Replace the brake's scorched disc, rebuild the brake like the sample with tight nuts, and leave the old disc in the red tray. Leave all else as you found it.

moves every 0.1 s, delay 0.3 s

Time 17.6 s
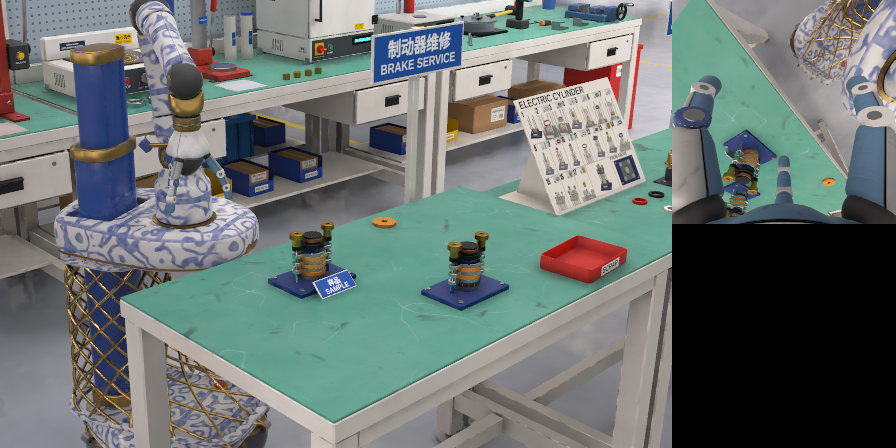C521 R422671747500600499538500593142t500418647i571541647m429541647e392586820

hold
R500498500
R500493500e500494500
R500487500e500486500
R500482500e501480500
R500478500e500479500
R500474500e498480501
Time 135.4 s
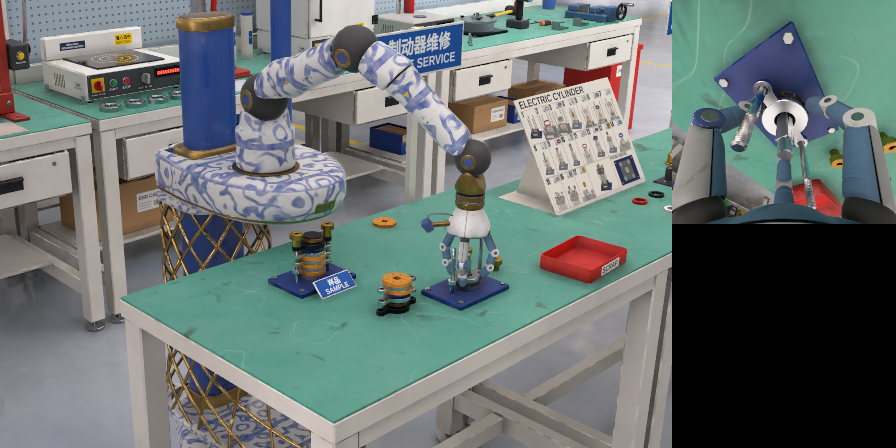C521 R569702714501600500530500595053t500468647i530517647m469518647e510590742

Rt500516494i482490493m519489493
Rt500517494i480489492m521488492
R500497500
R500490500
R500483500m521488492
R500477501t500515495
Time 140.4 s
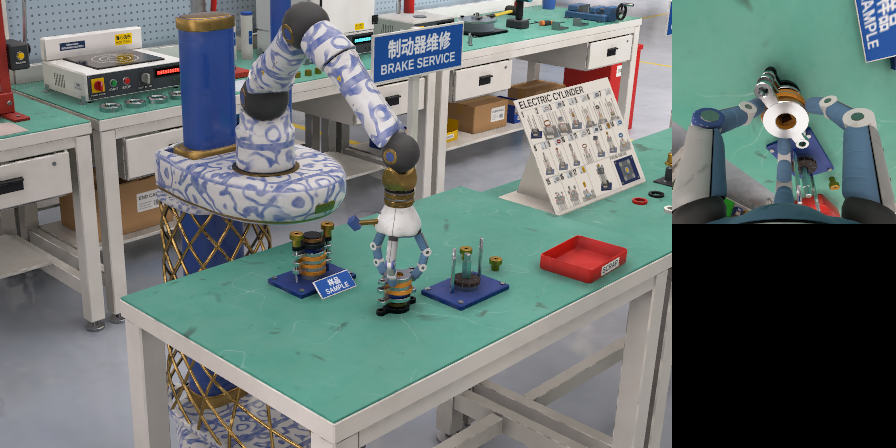C521 R532694694501600500530500595060t500464646i532519646m466520647e485578735

R500492500t500501500
R501485501t500499500i502501500m499501500
R505478503
R512473506
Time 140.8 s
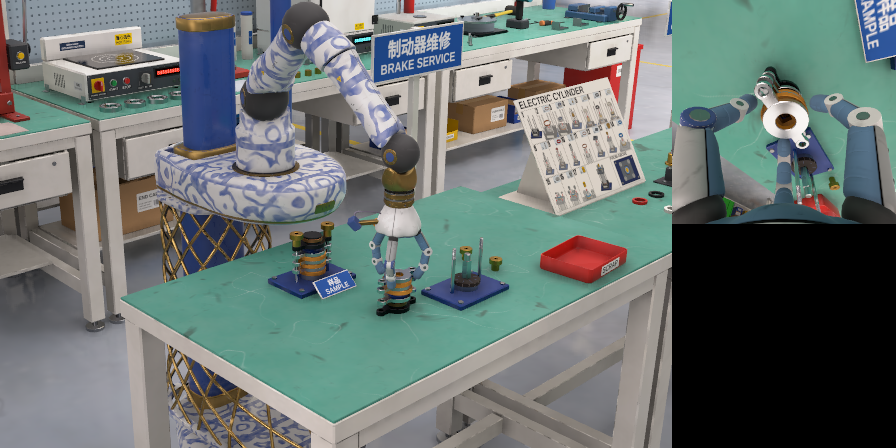C521 R532694694501600500530500595068t500458647i536521646m464521647e484577735

R527472514
R540477522
R548484526
R551490527
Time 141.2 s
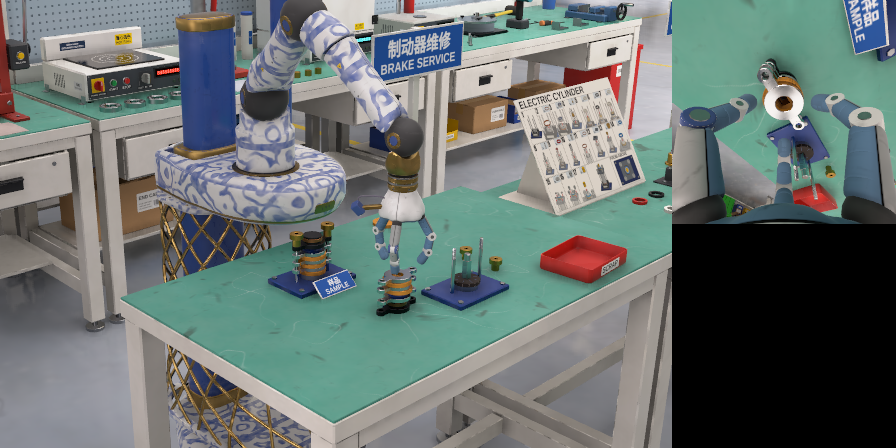C521 R536683696501600500530500595070t500457646i537522646m463522647e486572740

R550493526
R545496524
R532506518
R519515510
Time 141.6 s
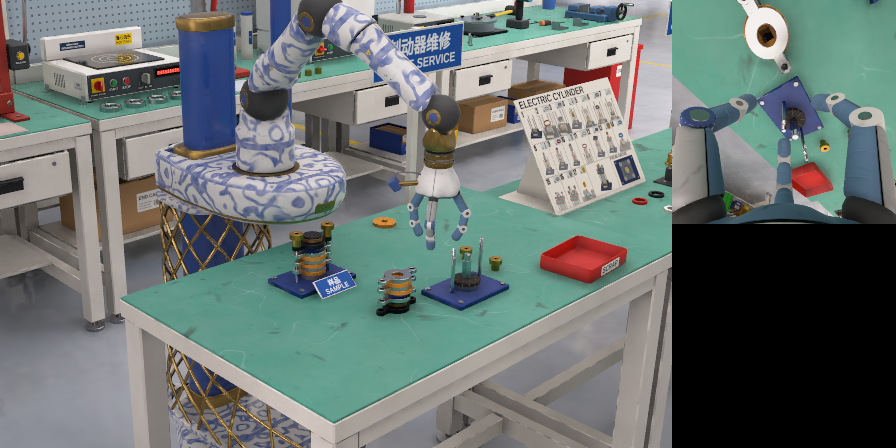C521 R557677708500600500530500595070t500457646i537522646m463522647e497574745

R508521504
R502523501
R499524500
R499525500
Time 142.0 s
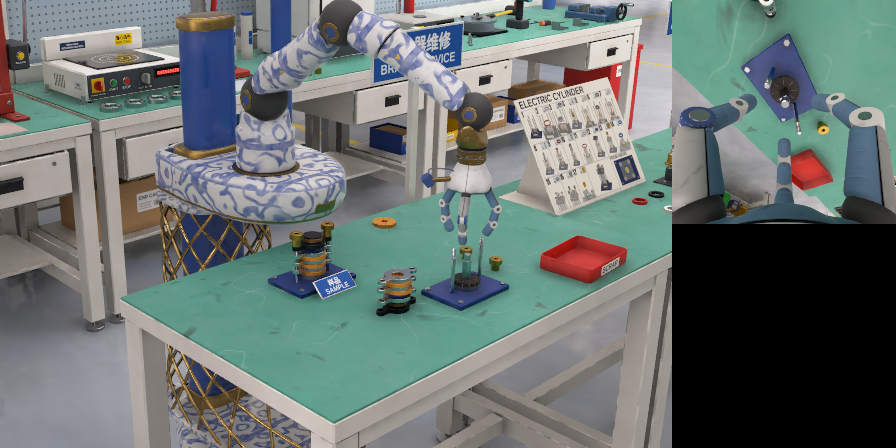C521 R570681714500600500530500595070t500457646i537522646m463522647e505580746

R500525500
R500524500
R500524500
R500523500t500503500i498499500m502498500
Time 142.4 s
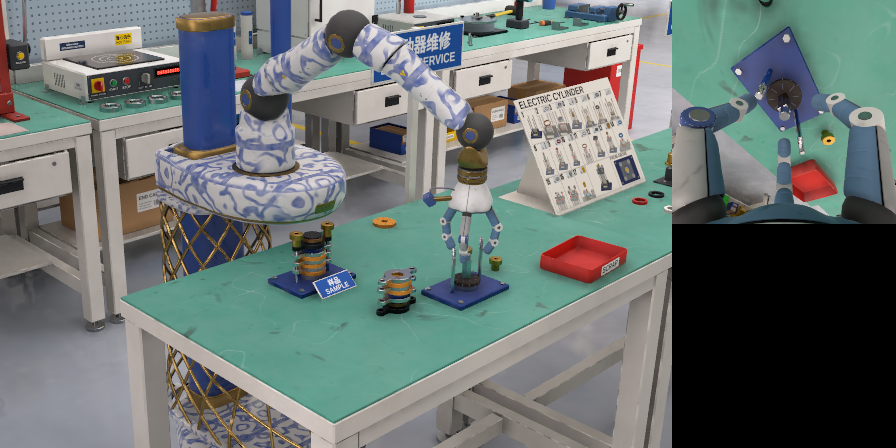C521 R569692715500600500530500595070t500457646i537522646m463522647e507585743

R500518500t500505500i496498500m504497500
R499511500t500505500m504497500
R499505500t500505500i496498500m505497500
Rt500505500i496497500m505498500
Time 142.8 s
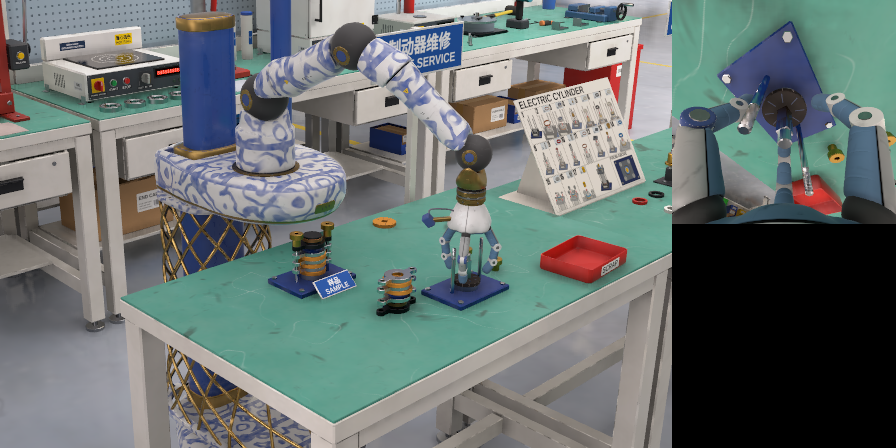C521 R570702715501600500530499595068t500458647i537521646m464521647e510591742

R500500500t500505500i496497500m505498500
Rt500505500i496498500m505497500
Rt500503499i496498499m504497499
Rt500507497i490494497m510493496
